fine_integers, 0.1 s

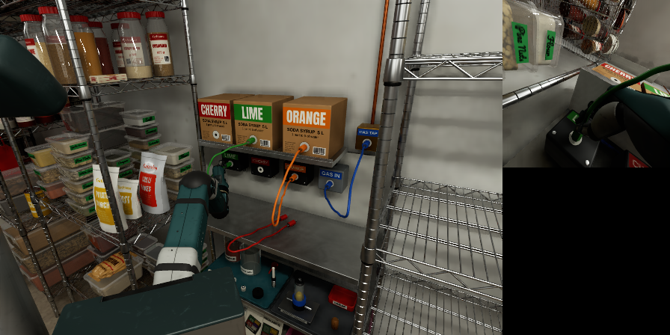R 796 -253 1040, 89 -46 -2, 10 15 98, 0, tips 16 39 124, 23 48 125, 7 56 126. Base. Camera -400 -64 1513, 90 -24 -37, -28 -96 -4
79649,-25253,104032,13139,9783,7045,0,1588,3861,12440,2343,4802,12469,716,5591,12593,0,0,0

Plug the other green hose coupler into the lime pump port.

80442,-26102,103818,13178,9751,7081,0,1710,5724,11741,2150,4186,12224,583,4511,12113,9,0,-5
